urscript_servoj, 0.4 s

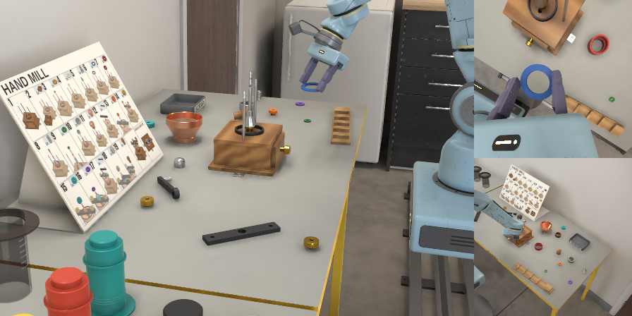R joints 19 12 -12 129 -113 -47 -107, 450 -111 939, 42 33 -85, 70 -71 7, 54. Torso joints 427. Base. Camera 230 1432 1312, 23 -91 -35, -97 -25 2
servoj([0.3319, 0.2123, -0.2055, 2.2460, -1.9701, -0.8283, -1.8675])
rq_move(63)
set_torso([0.427])
set_base([0.000, 0.000, 0.0000])

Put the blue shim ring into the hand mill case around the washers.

servoj([0.1137, 0.1271, -0.1972, 2.1584, -2.1584, -0.5749, -1.2025])
rq_move(96)
